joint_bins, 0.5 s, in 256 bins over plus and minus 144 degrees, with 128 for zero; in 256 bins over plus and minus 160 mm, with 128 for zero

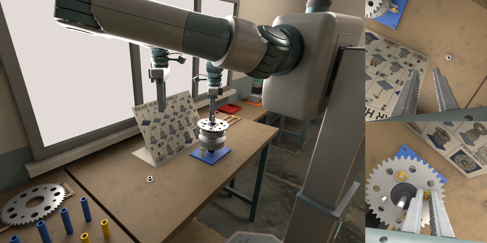R joints 93 11 -108 119 -97 73 -112, 425 30 185, 0 1 -100, 66 -75 -1, 13. L joints 120 62 -122 133 96 -76 -69, 440 316 297, 0 0 -100, -70 72 0, 27. Torso joints 870. Base. Camera -228 752 579, 71 -58 -40, -63 -78 1

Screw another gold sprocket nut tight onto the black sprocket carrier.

126 128 130 128 127 131 181 0 128 128 128 128 128 128 128 53 126 128 128 128
